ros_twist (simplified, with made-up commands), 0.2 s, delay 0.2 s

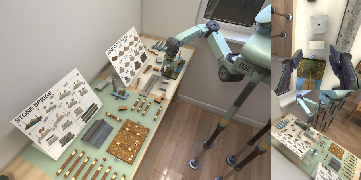R 575 156 90, 0 0 -100, 90 43 0, 65. Base. Camera 102 983 887, 48 -50 -72, -72 -69 0

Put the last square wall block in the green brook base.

twist: {linear: {x: -0.023, y: 0.079, z: -0.028}, angular: {x: 0.02, y: 0.00, z: 0.04}}
gripper: {position: 0.065}
cmd_vel: {linear: {x: 0.000, y: 0.000}, angular: {z: 0.00}}
